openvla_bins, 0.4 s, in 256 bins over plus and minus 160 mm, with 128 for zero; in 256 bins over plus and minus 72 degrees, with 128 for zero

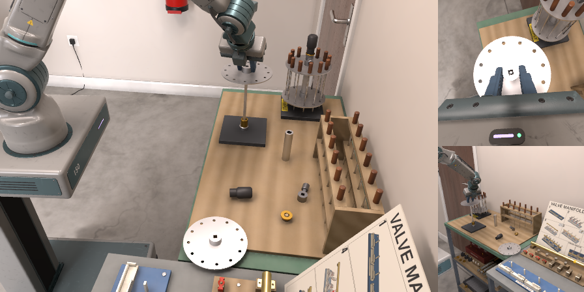R 77 -220 1022, 18 31 93, 95 19 -24, 27. Camera 691, 0 -79 -61

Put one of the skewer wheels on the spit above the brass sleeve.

128 162 154 128 128 128 39
